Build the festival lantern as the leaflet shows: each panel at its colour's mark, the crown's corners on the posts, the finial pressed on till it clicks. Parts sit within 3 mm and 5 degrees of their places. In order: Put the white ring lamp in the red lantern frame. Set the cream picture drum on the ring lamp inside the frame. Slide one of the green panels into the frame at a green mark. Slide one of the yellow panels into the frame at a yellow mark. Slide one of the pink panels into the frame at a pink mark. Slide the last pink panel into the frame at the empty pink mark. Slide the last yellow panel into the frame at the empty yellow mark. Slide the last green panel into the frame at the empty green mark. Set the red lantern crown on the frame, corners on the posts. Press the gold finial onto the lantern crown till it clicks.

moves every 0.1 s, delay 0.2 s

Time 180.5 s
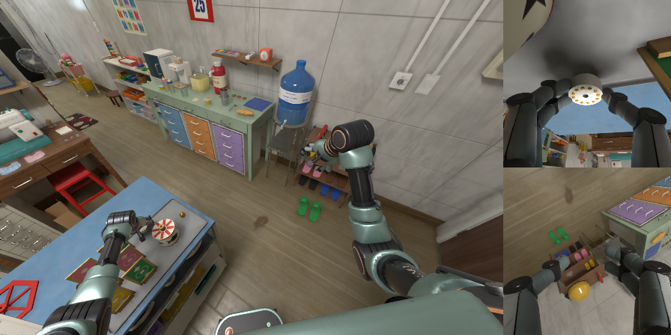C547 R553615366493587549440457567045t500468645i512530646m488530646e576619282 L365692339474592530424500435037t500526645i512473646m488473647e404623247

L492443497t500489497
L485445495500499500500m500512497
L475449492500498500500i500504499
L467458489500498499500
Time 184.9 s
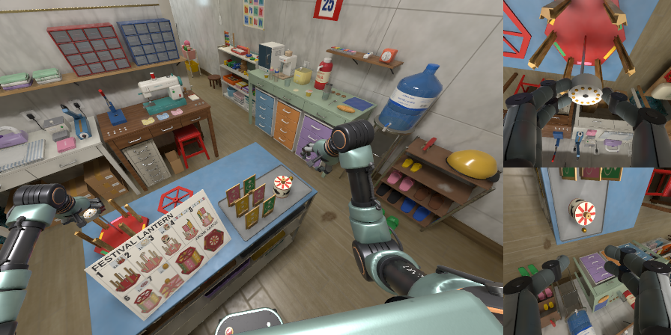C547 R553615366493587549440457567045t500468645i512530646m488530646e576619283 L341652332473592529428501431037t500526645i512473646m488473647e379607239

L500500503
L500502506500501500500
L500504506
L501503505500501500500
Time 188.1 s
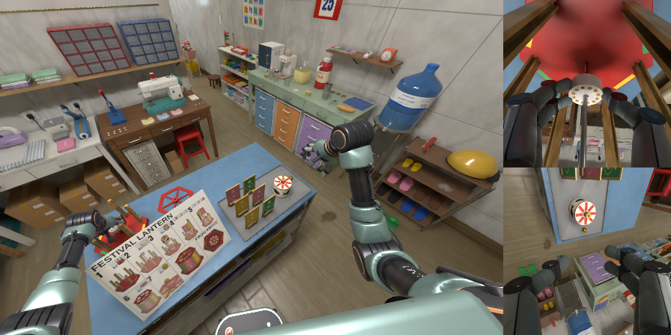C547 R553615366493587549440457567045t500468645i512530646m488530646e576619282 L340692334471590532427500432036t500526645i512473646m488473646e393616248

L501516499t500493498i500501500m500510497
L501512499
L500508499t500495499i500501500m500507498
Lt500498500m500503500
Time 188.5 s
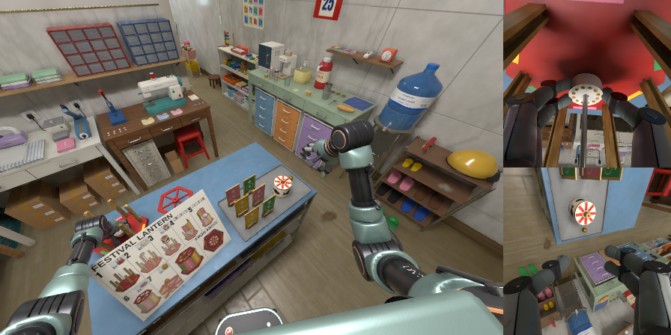C547 R553615366493587549440457567045t500468645i512530646m488530646e576619282 L340700334471590532427500432037t500526645i512473646m488473646e395616253

L501500499t500501500i500499500m500499500
Lt500502500i500498500m500498500
Lt500503500i500496500m500497500
Lt500503500i500496500m500497500
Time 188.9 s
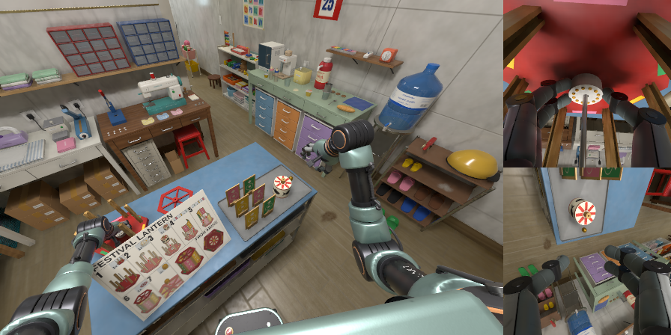C547 R553615366493587549440457567045t500468645i512530646m488530646e576619282 L340701334471590532427500432040t500528646i512472646m488471647e395616254

Lt500503500i500498500
Lt500503500m500499500
hold
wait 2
R500503504500498499500 L500488499
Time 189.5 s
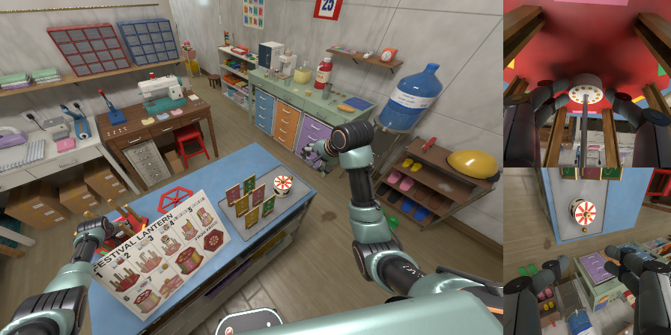C547 R553615366493587549440457567045t500468645i512530646m488530646e576619282 L340701334471590532427500432047t500532646i512469646m488469647e395616254

R500507509500495498500 L500475499
R500511515500493496500 L500462498
R500514519501491495500 L500453498
R499517522501489495500 L501447499
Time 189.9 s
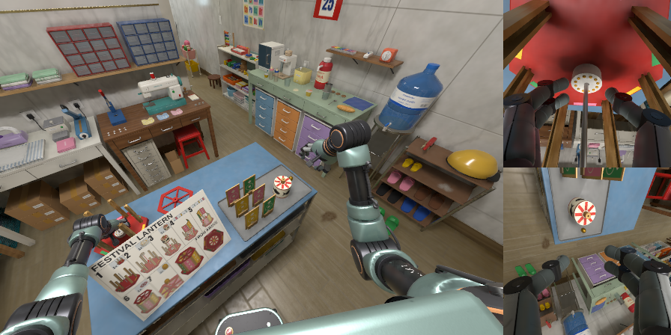C547 R553619371493587548433460562045t500468645i512530646m488530646e574619283 L340690334471590532427500432047t500532646i512469646m488469647e393616248

R498519523501488494500 L501445499
R498520523500487493500 L500444499
R497521521500487493500 L500443499
R496520519501488493500 L501444500
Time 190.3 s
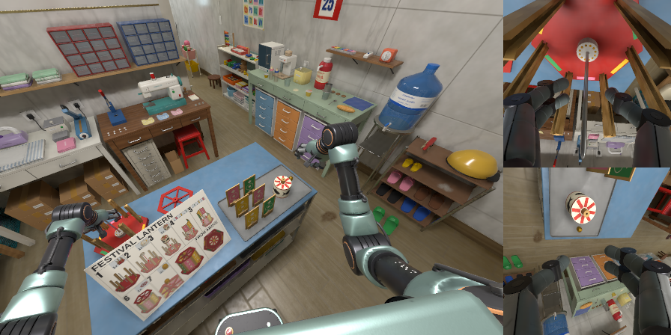C547 R552626380492588547421465550045t500468645i512530646m488530646e569618287 L340670334470590532427500432047t500532646i512469646m488469647e386613241

R496521518501488493500 L504444499500501500500t500496500i500504500m500504500
R496520516501487494500 L518453496501505501500t500492500i500507500m500507500
R496520514500487494500 L534463493502509501500t500496499i500502500m500503500
R495520512500488493500 L545472491502512502500t500497500i500502500m500503500
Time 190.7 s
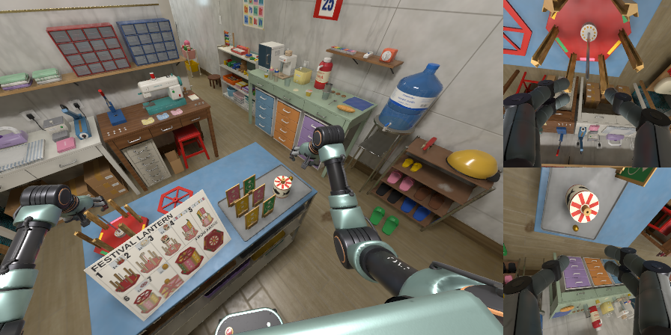C547 R550636388492588546410474534045t500468645i512530646m488530646e565617289 L344648334471590533425500434040t500529646i512472646m488472647e379607237

R494520511501488493500 L549477491502513502500t500495500i500504500m500505500
R493521510501487493500 L552480491502514501500t500496500
R493520509500487494500 L551480492502514500500t500496500i500504500m500504500
R492519508500488494500 L551480492501514500500t500497500
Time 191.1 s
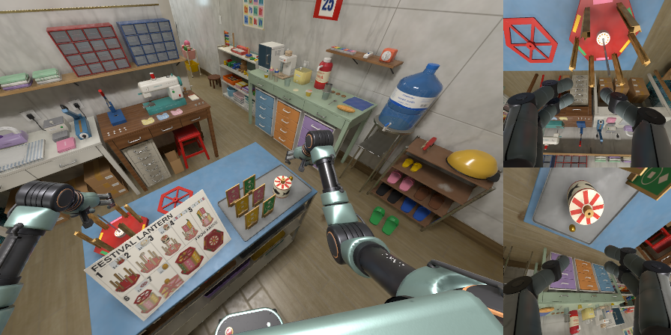C547 R547645394492589545403483517045t500468645i512530646m488530646e560616292 L363638331475588541414499449030t500524645i512476646m488477647e376606229

R492519507500488493500 L551480492500513500500t500493498i500504499m500505499
R492519506500488493500 L552480492500513499500t500499500i500501500m500502500
R492517505500488494500 L551479492500514499500t500502500m500499500
R494515503500490495500 L546481492501513500500i500500501m500498501
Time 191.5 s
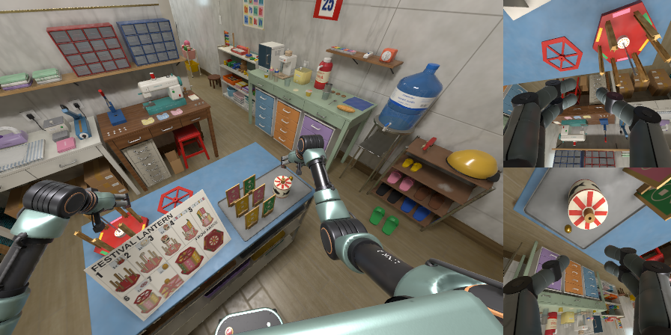C547 R544653397493590543400493499045t500468645i512530646m488530646e556614294 L385629328484587546406500467022t500519644i512479646m488481646e380610229

R495512502500491496500 L541483492501511500500m500499500
R496508502500493497500 L532487494500508500500
R497505501501496498500 L521491496500506500500
L511495498
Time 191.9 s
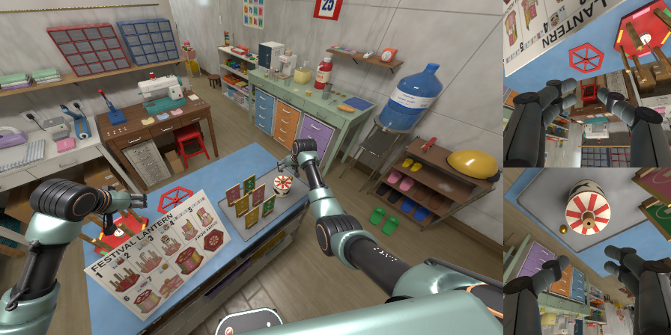C547 R541659399493591541401499485045t500468645i512530646m488530646e553613295 L402623325491587549402500482026t500522645i512479647m488479647e390618234

L503499498
R500498499500500500500
hold
R501499499
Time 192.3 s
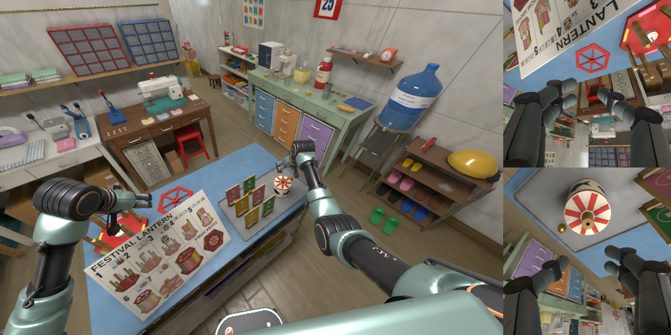C547 R540660399493591542401500484045t500468645i512530646m488530646e553613295 L405622325493587549401500485026t500522645i512479647m488480646e393620235

hold
R501505499e500504502 L501504499e501506501
R501512499e500512502 L501512499e501514501
R501520498e500519502 L500520499e502521501
R500522499e500520501 L500523499e502523500
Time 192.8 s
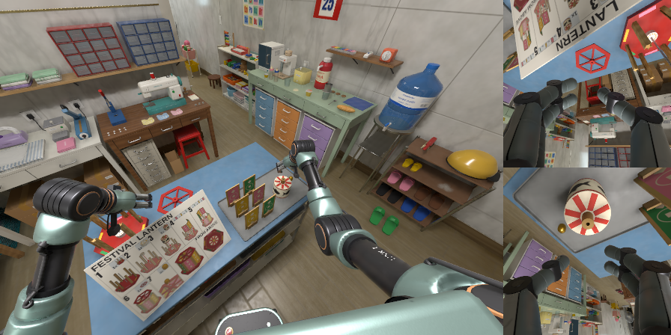C547 R540660399493591542401500484045t500468645i512530646m488530646e553614296 L405622325493587549401500485026t500522645i512479647m488480646e393621235

R500522499e499520502 L500522499e502523500
R500515499e499519502 L501516499e500520503
R501507499e500511502 L501507499e500512504
R501501499 Le500504503
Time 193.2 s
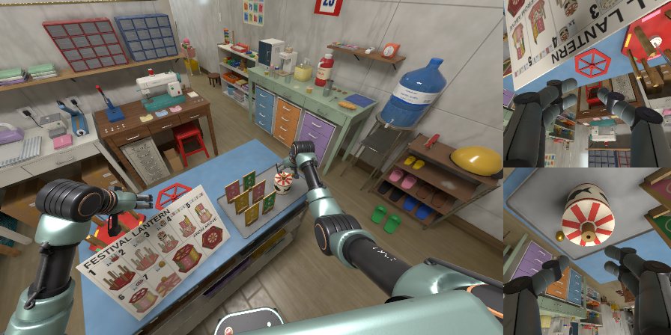C547 R540661399493591542401500484045t500468645i512530646m488530646e553614295 L405623325493587549401500485026t500522645i512479647m488480646e394621235

hold
L500500498
hold
R500500499t500502500i500498500m500498500
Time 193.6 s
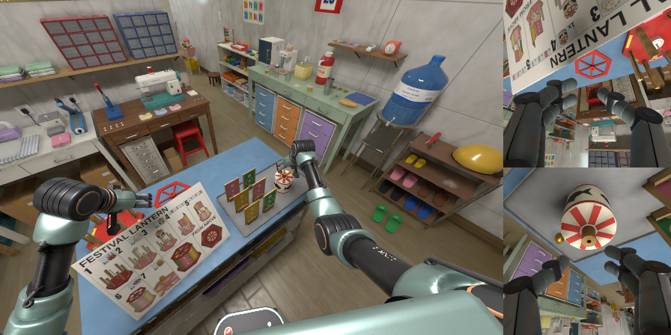C547 R540660399493591542401500484045t500468645i512530646m488530646e553613295 L405622325493587549401500485026t500522645i512479647m488480646e393620235

R499506499t500505500i500496500m500496500
R499514499
R499519498t500506499i500496500m500496500
R500520498t500501500i500499500m500499500
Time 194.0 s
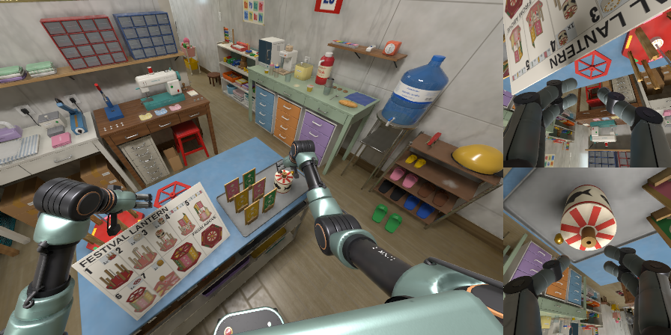C547 R540662399493591542401500484040t500471645i512528646m488528646e553613295 L405622325493587549401500485026t500522645i512479647m488480646e393620235

R500517499t500505499i500496499m500496499
R500512499500500500500t500499501i500500501m500500501
R500506499
Ri500501501m500501501
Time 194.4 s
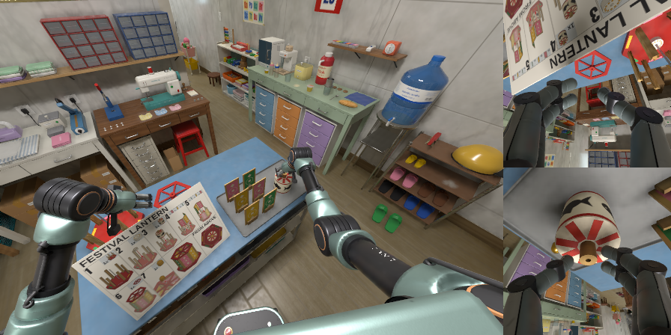C547 R540671399493591542401500484032t500475645i512525646m488525646e552613295 L405622325493587549401500485026t500522645i512479647m488480646e393620235

hold
Rt500503500i500497500m500497500
Rt500506500i500494500m500494500
hold
Rt500505500i500494500m500494500
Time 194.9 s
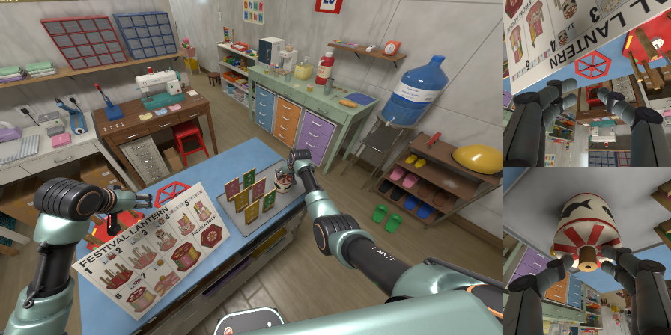C547 R540671399493591542401500484032t500475646i512525647m488525647e552613295 L405622325493587549401500485026t500522645i512479647m488480646e393620235

Rt500505500i500494500m500494500
Rt500505500i500494500m500494500
Rt500505500i500494500m500494500
Rt500500499i500494500m500494500
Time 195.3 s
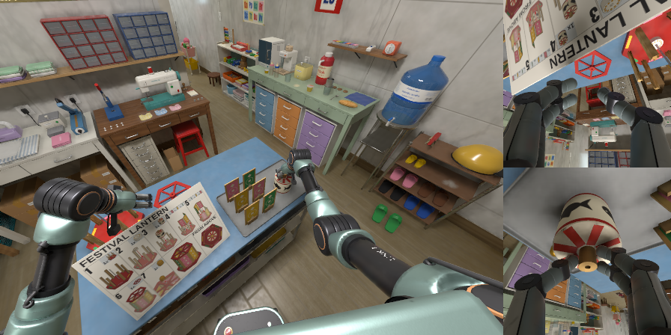C547 R540671399493591542401500484019t500481646i512518647m488517647e552613295 L405622325493587549401500485026t500522645i512479647m488480646e393620235

Rt500505498i500496498m500496498
Rt500518492i500488494m500487494
Rt500530485i500481490m500480490
Rt500533481i500478489m500476488
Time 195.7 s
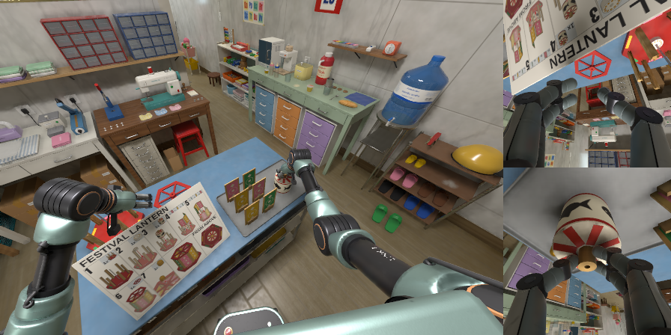C547 R540671399493591542401500484015t500482646i512514647m488514647e552613295 L405622325493587549401500485026t500522645i512479647m488480646e393620235

Rt500531482i500477489
Rt500530483
hold
hold
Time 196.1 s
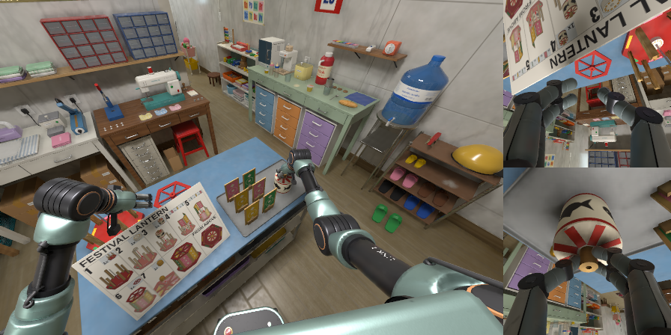C547 R540671399493591541401500484012t500485645i512514646m488514647e552613296 L405622325493587549401500485026t500522645i512479647m488480646e393620235

R501489500
R500477499500500500500
R496464499500499500500
R491457499500498500500
